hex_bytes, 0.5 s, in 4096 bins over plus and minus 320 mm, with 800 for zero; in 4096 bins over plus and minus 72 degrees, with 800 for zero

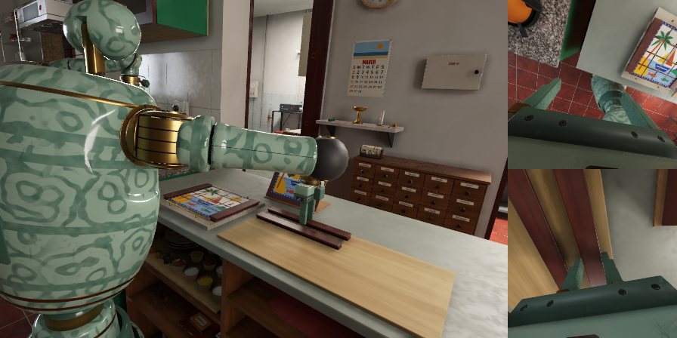R 192 381 852, 0 100 0, 63 0 77, 34. L -454 118 1090, 0 100 0, 85 0 -53, 110. Base. Camera 413, 1 26 97, 100 -6 0

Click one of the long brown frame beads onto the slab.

7F77FA7E7800800800CF3800800800800800800000800800800
